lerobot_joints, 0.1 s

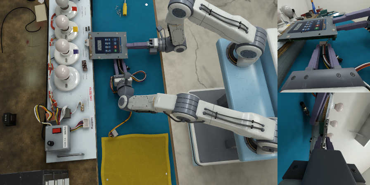R joints 24 64 132 -22 -103 -103, 769 -302 940, 100 -4 -1, 2 13 99, 16. L joints -22 80 57 101 60 36, 822 -254 891, 11 -96 -25, -99 -8 -14, 25. Torso joints 720. Camera 797 260 2021, -5 -29 -96, -100 9 2
{"right_j1.pos": 23.5, "right_j2.pos": 63.6, "right_j3.pos": 131.5, "right_j4.pos": -21.8, "right_j5.pos": -103.3, "right_j6.pos": -103.0, "right_grip.pos": 20, "left_j1.pos": -21.8, "left_j2.pos": 80.1, "left_j3.pos": 56.9, "left_j4.pos": 100.9, "left_j5.pos": 60.2, "left_j6.pos": 35.7, "left_grip.pos": 31, "t1.pos": 719.7}

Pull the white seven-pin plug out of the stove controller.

{"right_j1.pos": 23.7, "right_j2.pos": 64.0, "right_j3.pos": 131.2, "right_j4.pos": -21.9, "right_j5.pos": -103.1, "right_j6.pos": -103.0, "right_grip.pos": 0, "left_j1.pos": -20.9, "left_j2.pos": 79.3, "left_j3.pos": 56.7, "left_j4.pos": 97.6, "left_j5.pos": 58.9, "left_j6.pos": 37.7, "left_grip.pos": 0, "t1.pos": 719.7}
